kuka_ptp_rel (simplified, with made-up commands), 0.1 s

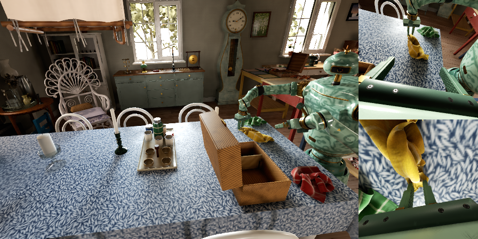R joints 95 39 -87 88 113 -103 -27, 588 -217 14, 1 0 -100, 95 32 1, 22. L joints 74 54 -39 109 143 -91 -14, 507 158 223, 1 -82 -57, -100 -1 -1, 110. Torso joints 181. Base. Camera 1157 922 683, -6 -90 -44, -100 9 -3

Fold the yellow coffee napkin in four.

R: PTP_REL {A1 -0.03, A2 0.27, A3 0.11, A4 0.32, A5 -0.16, A6 0.19, A7 0.05}
R: GRIP(20.1)
